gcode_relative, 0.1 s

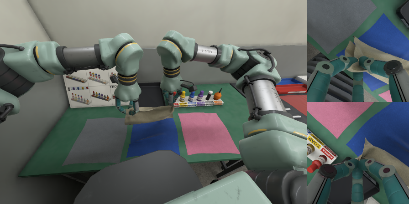R 421 -215 174, 1 -13 -99, -2 99 -13, 0, tips 0 -6 147, 4 5 146, -5 2 147. L 416 -14 175, 1 12 -99, 88 -47 -5, 1, tips 0 9 145, 6 -4 144, -8 -4 144. Base. Head -17 43. Camera 105 -26 506, 70 -22 -69, -30 -96 0

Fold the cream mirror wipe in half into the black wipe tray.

T1 G91 G1 X0.0 Y0.0 Z0.0 A0.0 B0.0 C0.0 S38.2
T2 G91 G1 X0.0 Y0.0 Z0.0 A0.0 B0.0 C0.0 S0.0
